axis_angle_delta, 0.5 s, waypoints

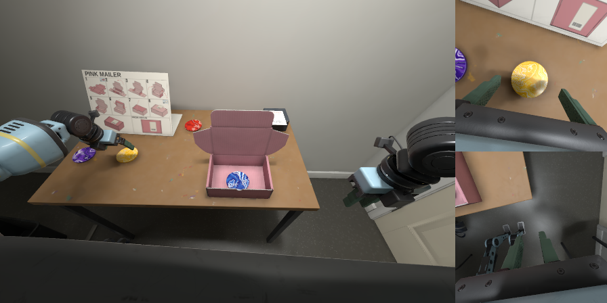R 339 -311 983, 0 0 -100, 5 -100 0, 30. L 586 507 860, 36 0 -93, 3 -100 1, 110. Base. Camera 157 5 1372, 64 4 -76, 6 -100 0

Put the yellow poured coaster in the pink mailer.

right position: 0.1 0.0 0.0
left position: 0.2 0.4 -1.8; rotation: 0.82 -0.54 0.22 0.3
base: 0.0 0.0 0.0
